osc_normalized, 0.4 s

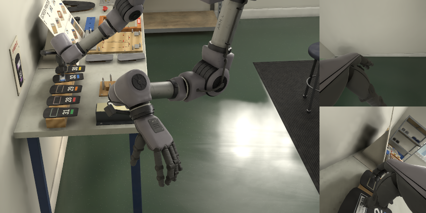R 254 -662 63, -3 -14 -99, -44 -89 14, 54, tips 15 12 124, 24 82 125, 5 82 125, -11 40 66, -27 38 59. L 463 377 258, 19 7 -98, 18 -98 -4, 96, tips 15 12 123, 26 -105 124, 5 -106 125, -16 -106 122, -40 -102 103. Base. Camera 980 1209 1040, -47 -71 -52, -83 56 -1

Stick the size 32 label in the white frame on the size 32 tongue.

[0.000, 0.008, 0.024, 0.026, -0.008, 0.003, 0.02, 0.000, 0.034, 0.002, 0.001, -0.034, 0.000, 0.000, -0.032, 0.000, 0.000, 0.000, 0.000, 0.000, 0.000, 0.000, 0.000, 0.000, 0.000, 0.000, 0.000, 0.000, -1.00, 0.000, 0.000, 0.000, 0.000, 0.000, 0.000, 0.000, 0.000, 0.000, 0.000, 0.000, 0.000, 0.000, 0.000, 0.000, 0.000, 0.000, 0.000]
